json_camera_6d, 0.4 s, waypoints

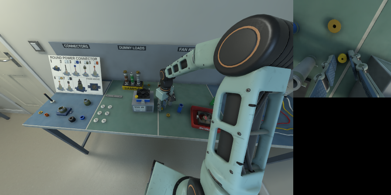R 111 71 715, 0 69 72, -80 43 -41, 31. Camera 590, 0 -69 -72
{"arm": {"position": [0.111, 0.071, 0.715], "rotation": [0.595, 0.579, -0.557, -0.804, 0.431, -0.410], "gripper": 0.031}}

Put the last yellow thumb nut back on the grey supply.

{"arm": {"position": [0.111, 0.071, 0.715], "rotation": [0.595, 0.580, -0.557, -0.804, 0.431, -0.410], "gripper": 0.011}}
